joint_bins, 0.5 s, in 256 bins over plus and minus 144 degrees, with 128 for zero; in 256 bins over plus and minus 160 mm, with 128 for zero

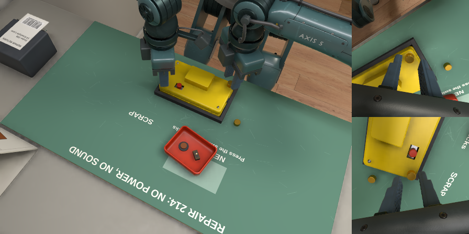R joints 120 22 -124 110 -69 62 132, 404 -79 76, 0 0 -100, 85 53 0, 28. L joints 88 31 -88 123 89 -91 -131, 335 72 75, 1 0 -100, 69 73 0, 28. Torso joints 327. Base. Camera 756 134 617, -43 -22 -88, -46 89 0

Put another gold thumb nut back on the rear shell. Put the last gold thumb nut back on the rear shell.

125 132 132 132 123 132 84 65 128 130 128 126 128 128 172 65 129 128 128 128
